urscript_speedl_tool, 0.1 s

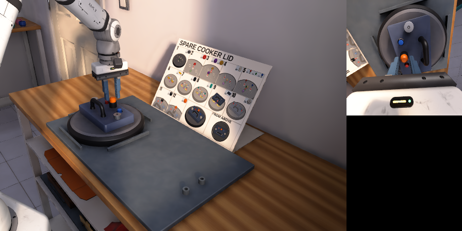R -199 432 913, 0 100 1, -83 0 -55, 29. Base. Camera 557, 1 48 87, 100 -3 0

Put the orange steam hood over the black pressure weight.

speedl(in_tool([0.007, 0.042, -0.170, 0.00, 0.00, 0.00]), a=5)
rq_move(98)
set_base([0.000, 0.000, 0.00])
